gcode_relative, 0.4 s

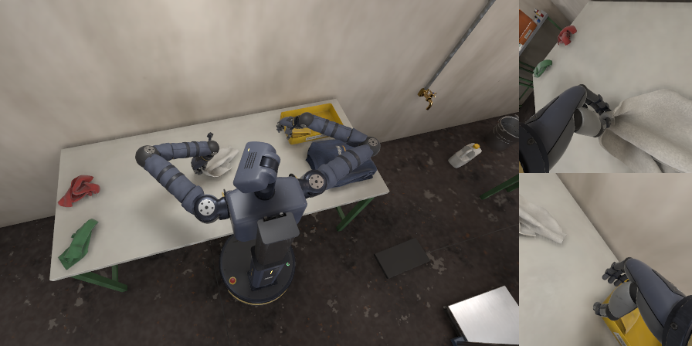R 468 -252 1004, 0 0 -100, 90 43 0, 49, tips 15 15 124, 21 79 125, 4 79 125, -13 79 121, -28 82 109. L 444 217 876, -4 -15 -99, -22 -96 16, 2, tips 11 -41 123, 21 -57 125, 4 -59 126, -13 -53 122, -28 -55 109. Base. Camera -368 184 2170, 47 -18 -87, -28 -96 5

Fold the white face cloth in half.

T2 G91 G1 X-20.3 Y29.6 Z-23.8 A-1.5 B0.4 C-0.2 S0.6
